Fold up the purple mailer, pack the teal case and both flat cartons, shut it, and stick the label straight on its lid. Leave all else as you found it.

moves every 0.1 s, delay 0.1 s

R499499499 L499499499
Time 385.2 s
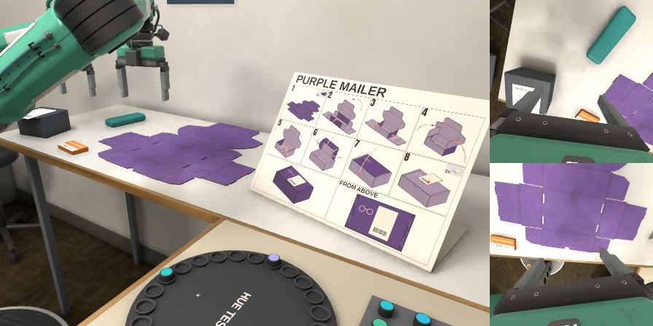C522 R436553488499600500595501469110e447499395 L360566561500600500595500469110e269531567

R499497499 L499497499
R498492499e501493502 L498492499e501494500
R498485499e501485502 L498485500e501486500
R498478499e501479502 L498479500e501480500
R499474499e500477502 L499474499e502477499
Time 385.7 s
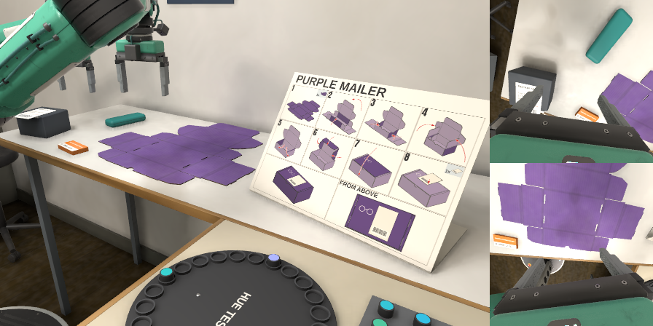C522 R436548488499600500595501469110e447496395 L359562561500600500595500469110e269528567

R499472499e499476502 L499472499e502476499
R499475499e500477502 L499475499e502478499
R499477500e501478502 L498478499e501480500
R499478500e501478502 L499479499e501480500
R499478499e501479502 L499478500e501479500
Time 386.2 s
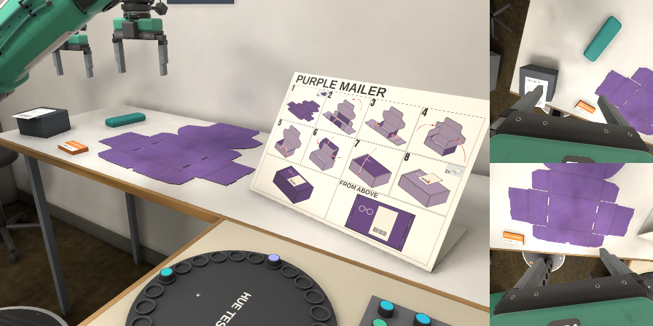C522 R436536488499600500595501469110e446484395 L359549561500600500595500469110e269516567

R498478499e501479502 L499478499e501479500
R498477499e501478502 L498477499e501479500
R498477499e501477502 L498477499e501479500
R499476499e500477502 L498476500e501478500
R499478499e501479502 L499478499e501479500
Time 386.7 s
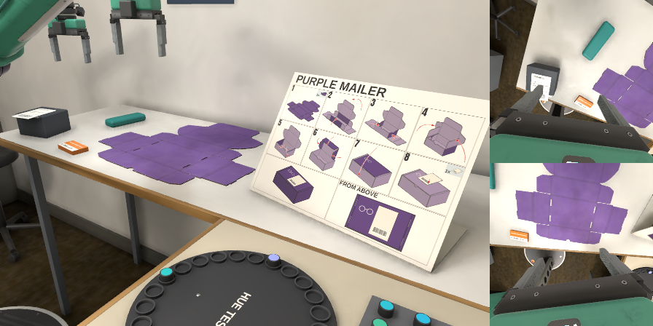C522 R436524488499600500595501469110e446473395 L359538561500600500595500469110e269504567

R499480499e501480502 L499481499e501481500
R498485499e502481502 L499485499e501484501
R498491499e502488502 L498491499e501490501
hold
hold
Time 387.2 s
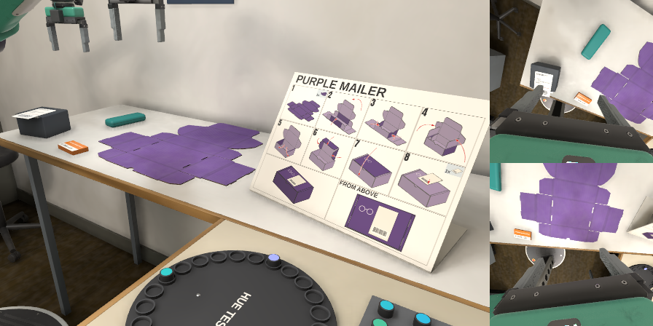C522 R436517488499600500595501469110e447463395 L359530561500600500595500469110e269495567

L499498500
R499498499
hold
B500497498
B500489493
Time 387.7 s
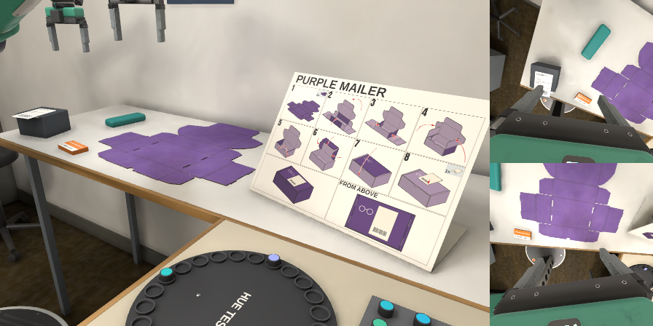C522 R436517488499600500595501469110e447464395 L360530561500600500595500469110e269495567

B500478486
B500466479
B499456473
B499448468
B498442463
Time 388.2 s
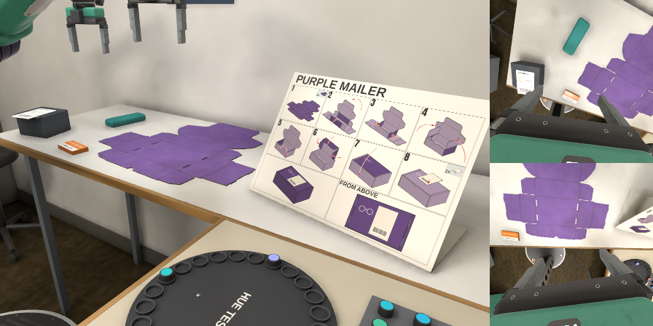C522 R454517474499600500593501463110e457464383 L383530552500600500593500462110e289495564

B498438460
B498436459
B498436459
B498437460
B498441462
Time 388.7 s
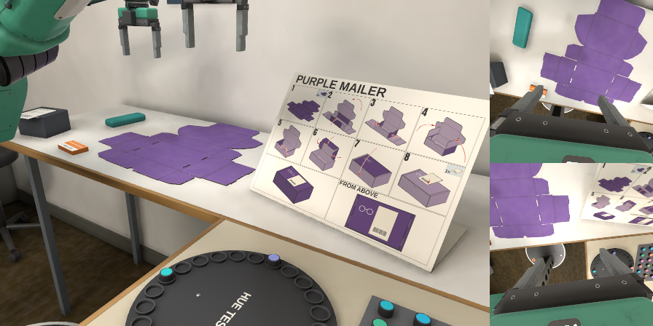C522 R489517439499600500587501450110e477464349 L430530526500600500586500449110e337495553

B499447467
B499455471
B500464477
B500475484
B500486491
